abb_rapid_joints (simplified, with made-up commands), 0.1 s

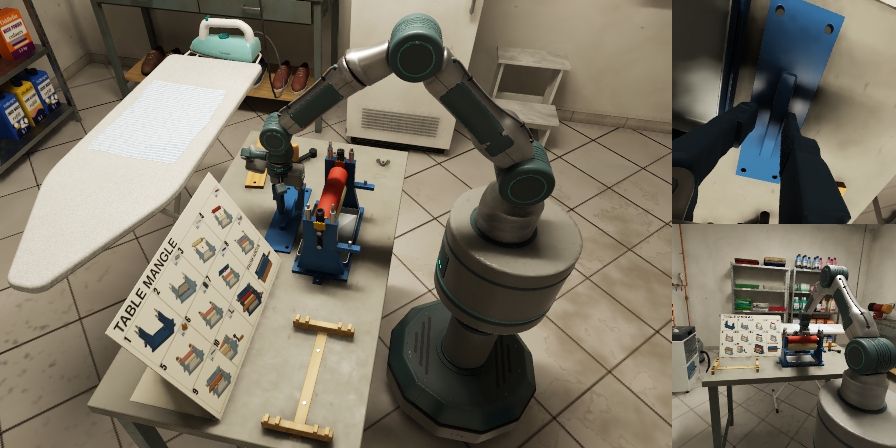R joints -4 40 93 0 46 94, 624 40 36, 0 0 -100, 100 0 0, 33. Torso joints 86. Base. Camera 320 943 919, 12 -70 -71, -98 -19 2
MoveAbsJ [-3.9,40.3,93.2,-0.1,46.4,93.8], v10, fine, tool0;
g_MoveTo 33.2;
Set_torso [85.5];
Set_base [0.0,0.0,0.0];

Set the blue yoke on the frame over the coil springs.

MoveAbsJ [-3.9,41.3,93.6,-0.1,44.7,93.8], v100, fine, tool0;
Set_base [0.0,-0.2,0.0];
